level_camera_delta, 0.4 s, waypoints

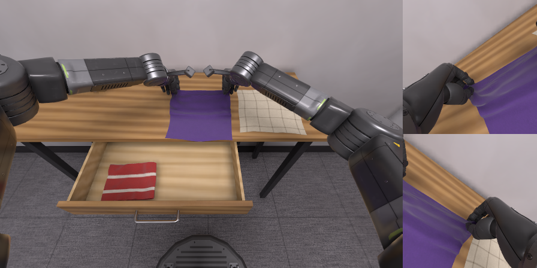R 92 461 563, -7 99 11, -3 -11 99, 0, tips 14 49 121, 17 58 126, 4 54 125, -13 49 121, -27 52 110. L -104 464 564, 7 99 11, -3 11 -99, 0, tips 16 -52 120, 24 -57 126, 3 -52 124, -13 -49 121, -28 -51 110. Base. Head 0 50. Camera 1379, 0 79 61, 100 0 0

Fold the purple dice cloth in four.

R499499452522501501500t505522488i503481492m501493497r500501500 L499500454522499499500t503482490i495518492m501505497r500499500l500499500
